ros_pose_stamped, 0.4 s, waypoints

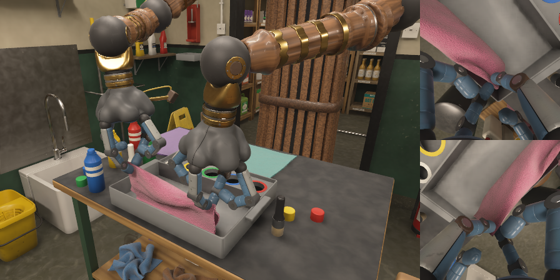R 821 -93 126, 0 12 -99, 100 0 0, 1, tips 0 1 172, 34 0 132, 1 21 181, -34 0 132. L 822 116 92, 0 -12 -99, -100 1 0, 0, tips 0 16 182, 35 0 132, 0 -3 172, -34 0 132. Base. Camera 1231 398 428, -77 -52 -37, -56 83 0
right_pose: {position: {x: 0.8208, y: -0.0933, z: 0.1259}, orientation: {x: -0.705, y: -0.706, z: -0.042, w: 0.044}}
right_gripper: {position: 0.0006}
right_thumb: {thumb_x: 0.0000, thumb_y: 0.0006, thumb_z: 0.1718}
right_index: {index_x: 0.0340, index_y: 0.0001, index_z: 0.1322}
right_middle: {middle_x: 0.0007, middle_y: 0.0208, middle_z: 0.1807}
right_ring: {ring_x: -0.0341, ring_y: 0.0000, ring_z: 0.1322}
left_pose: {position: {x: 0.8217, y: 0.1160, z: 0.0923}, orientation: {x: 0.704, y: -0.708, z: 0.044, w: 0.044}}
left_gripper: {position: 0.0000}
left_thumb: {thumb_x: 0.0000, thumb_y: 0.0156, thumb_z: 0.1817}
left_index: {index_x: 0.0345, index_y: -0.0002, index_z: 0.1320}
left_middle: {middle_x: -0.0001, middle_y: -0.0034, middle_z: 0.1724}
left_ring: {ring_x: -0.0340, ring_y: -0.0003, ring_z: 0.1322}
base: {forward: 0.0000, left: 0.0000, turn_left: 0.000}

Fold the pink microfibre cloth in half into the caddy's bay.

right_pose: {position: {x: 0.8414, y: -0.0939, z: 0.1165}, orientation: {x: -0.706, y: -0.706, z: -0.043, w: 0.042}}
right_gripper: {position: 0.0000}
right_thumb: {thumb_x: 0.0000, thumb_y: 0.0039, thumb_z: 0.1696}
right_index: {index_x: 0.0331, index_y: -0.0002, index_z: 0.1336}
right_middle: {middle_x: -0.0003, middle_y: 0.0083, middle_z: 0.1746}
right_ring: {ring_x: -0.0342, ring_y: 0.0001, ring_z: 0.1329}
left_pose: {position: {x: 0.8290, y: 0.1163, z: 0.0974}, orientation: {x: 0.703, y: -0.708, z: 0.047, w: 0.041}}
left_thumb: {thumb_x: 0.0000, thumb_y: 0.0035, thumb_z: 0.1754}
left_index: {index_x: 0.0347, index_y: -0.0002, index_z: 0.1320}
left_middle: {middle_x: -0.0002, middle_y: 0.0031, middle_z: 0.1685}
left_ring: {ring_x: -0.0340, ring_y: -0.0002, ring_z: 0.1328}
